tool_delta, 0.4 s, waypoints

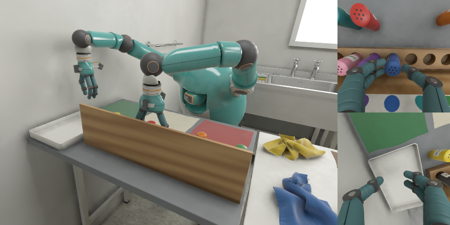R -354 284 861, 1 100 2, 73 1 -68, 44, tips 0 -31 146, 12 29 147, -12 30 147. L -43 330 596, 1 100 1, 87 0 -49, 35, tips 0 27 145, 12 -24 146, -12 -26 146. Base. Camera 425, 2 38 92, 100 -5 0

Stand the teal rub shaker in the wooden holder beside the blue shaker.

R500500500500500500501t500500500i500500500m500499500 L500500494500500500502t500500500i500498500m500499500 B500500500
